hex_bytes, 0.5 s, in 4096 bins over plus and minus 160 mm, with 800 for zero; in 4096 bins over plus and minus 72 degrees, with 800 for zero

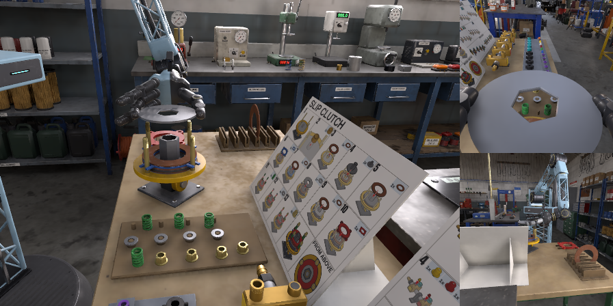R -145 246 774, 12 21 -97, -99 0 -12, 134, tips 0 -80 177, 30 106 171, 0 77 179, -30 119 162. Base. Camera 1308, 2 41 91, 100 -4 0

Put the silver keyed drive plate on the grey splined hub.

7127F683280F7F3802391800800800800800800800800800800800800800800800
